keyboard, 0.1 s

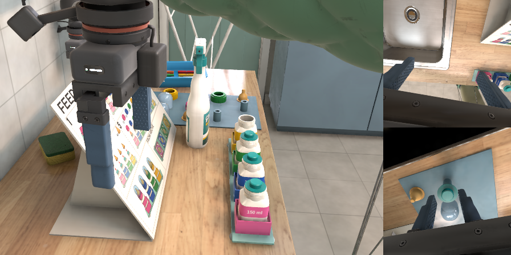R -309 430 1101, 0 100 0, 15 0 99, 39. L -68 223 369, 0 100 0, 20 0 98, 110. Base. Camera 1430, 1 48 88, 100 -2 0

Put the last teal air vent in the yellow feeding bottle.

R> f3
